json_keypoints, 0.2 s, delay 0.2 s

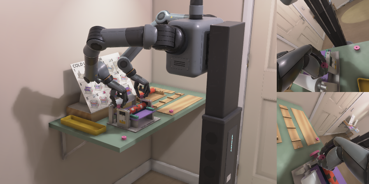R 447 -124 125, 0 0 -100, -85 -53 0, 16, tips 17 30 123, 25 62 124, 6 63 124, -14 43 56. L 447 88 125, 0 1 -100, 84 54 0, 16, tips 17 -29 123, 25 -63 125, 6 -61 124, -14 -42 57. Base. Camera -740 1518 799, 56 -77 -31, -80 -59 0
{"right": {"points": [446.5, -124.1, 245.0, 462.0, -114.5, 125.1, 431.7, -133.6, 125.0], "thumb": [17.2, 30.3, 123.3], "index": [24.9, 62.1, 123.9], "middle": [5.6, 63.1, 124.4], "ring": [-13.5, 42.5, 56.3]}, "left": {"points": [446.8, 86.8, 245.4, 462.1, 97.3, 125.4, 431.7, 77.8, 125.3], "thumb": [16.8, -29.2, 123.1], "index": [24.9, -62.9, 124.7], "middle": [5.6, -60.7, 124.0], "ring": [-13.5, -42.5, 56.6]}, "base": [0.0, 0.0, 0.000]}

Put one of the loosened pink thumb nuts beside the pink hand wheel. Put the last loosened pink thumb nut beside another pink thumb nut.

{"right": {"points": [443.5, -121.5, 246.6, 445.4, -111.6, 126.6, 441.9, -132.0, 126.6], "thumb": [17.2, 52.0, 115.7], "index": [23.9, 53.5, 121.5], "middle": [5.6, 52.3, 119.9], "ring": [-13.4, 42.4, 56.5]}, "left": {"points": [444.3, 88.0, 245.7, 445.8, 98.3, 125.7, 442.4, 77.3, 125.7], "thumb": [20.0, -48.7, 116.6], "index": [23.9, -50.9, 120.7], "middle": [5.6, -53.7, 121.0], "ring": [-13.3, -41.6, 57.1]}, "base": [0.0, 0.0, 0.001]}
